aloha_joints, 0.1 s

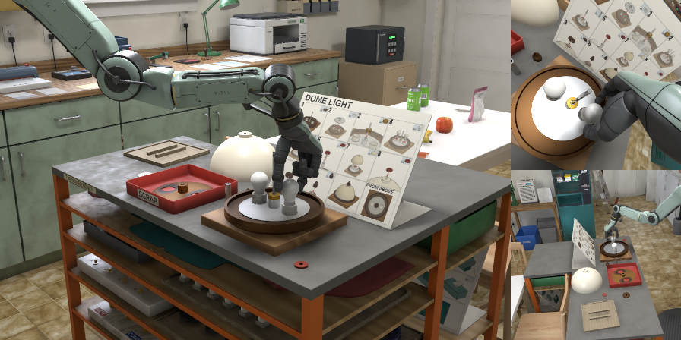R joints 24 34 60 16 -80 -50, 676 -202 118, -24 -12 -96, 87 41 -26, 37, tips 19 18 148, 20 95 150, 8 52 90, -13 49 79. Torso joints 836. Base. Camera 147 -1456 606, 32 90 -31, 94 -33 -1
[0.417, 0.597, 1.042, 0.287, -1.389, -0.877, 0.32, 0.019, 0.018, 0.148, 0.020, 0.095, 0.150, 0.008, 0.052, 0.090, -0.013, 0.049, 0.079, 0.836, 0.000, 0.000, 0.000]

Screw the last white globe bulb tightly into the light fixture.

[0.427, 0.654, 0.938, 0.354, -1.434, -1.161, 0.32, 0.019, 0.017, 0.148, 0.020, 0.095, 0.150, 0.008, 0.052, 0.089, -0.013, 0.049, 0.079, 0.836, 0.000, 0.000, 0.000]
